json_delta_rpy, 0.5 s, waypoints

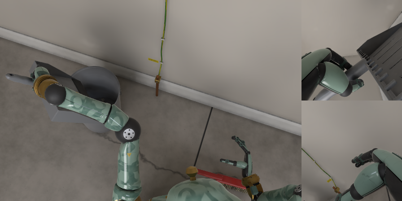R 394 -79 304, 22 97 4, 97 -22 5, 81, tips 13 -10 103, 18 89 104, 3 90 105. L 302 587 538, -24 63 -74, -87 -48 -12, 4, tips 16 -27 103, 15 -49 104, 6 -39 51. Camera 46 100 1306, 39 15 -91, 35 -94 0

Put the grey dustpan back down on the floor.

{"right": {"position": {"x": 0.3, "y": -0.2, "z": -0.5}, "rotation": {"roll": 0.1, "pitch": 0.0, "yaw": 0.0}}, "left": {"position": {"x": 2.7, "y": -4.2, "z": -11.7}, "rotation": {"roll": -0.2, "pitch": -0.1, "yaw": 0.0}, "grip": 0.00, "thumb": {"thumb_x": 0.2, "thumb_y": -27.0, "thumb_z": -13.0}, "index": {"index_x": 1.3, "index_y": 16.4, "index_z": -7.3}, "middle": {"middle_x": -0.1, "middle_y": 1.0, "middle_z": 1.5}}}
